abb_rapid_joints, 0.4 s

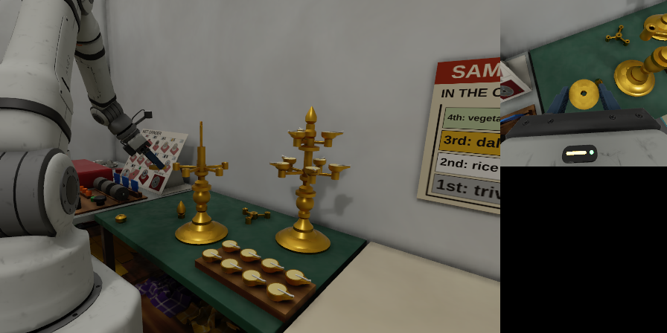R joints -53 28 106 -55 48 114, 503 356 189, 59 -23 -77, -37 -93 0, 57. Torso joints 449. Camera -26 -439 369, 78 59 -20, 61 -79 3
MoveAbsJ [-52.8,28.2,106.5,-55.4,48.3,113.8], vmax, fine, tool0;
g_MoveTo 56.6;
Set_torso [449.1];

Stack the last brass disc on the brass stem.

MoveAbsJ [-48.0,16.4,111.4,-51.4,51.1,104.9], vmax, fine, tool0;
g_MoveTo 45.2;
